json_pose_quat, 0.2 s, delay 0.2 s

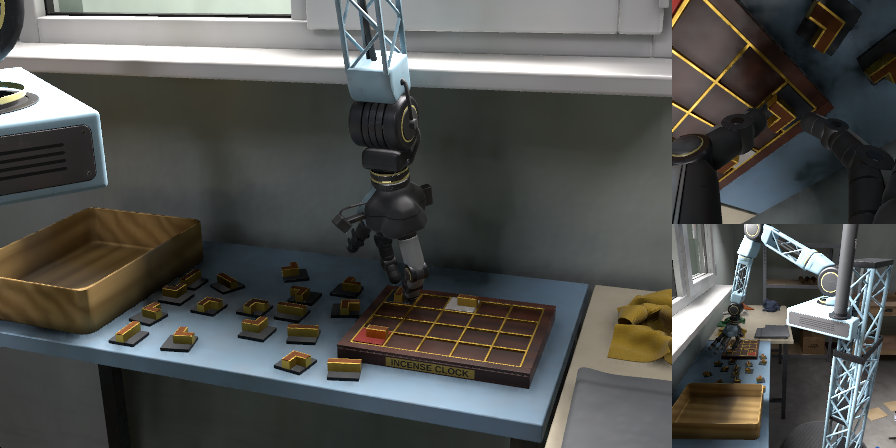R 692 118 61, 17 10 -98, 13 98 12, 33, tips 0 -29 176, 30 125 157, 0 27 178, -30 125 157. Camera -61 -992 624, 47 82 -33, 86 -51 -3
{"arm": {"position": [0.692, 0.118, 0.061], "rotation": [0.081, 0.071, 0.993, 0.055], "gripper": 0.033, "thumb": [0.000, -0.029, 0.176], "index": [0.030, 0.125, 0.157], "middle": [0.000, 0.027, 0.178], "ring": [-0.030, 0.125, 0.157]}}

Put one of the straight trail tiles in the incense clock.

{"arm": {"position": [0.627, 0.121, 0.082], "rotation": [0.019, 0.170, 0.984, 0.048], "gripper": 0.023, "thumb": [0.000, -0.023, 0.176], "index": [0.030, 0.124, 0.158], "middle": [0.000, 0.022, 0.178], "ring": [-0.030, 0.124, 0.158]}}
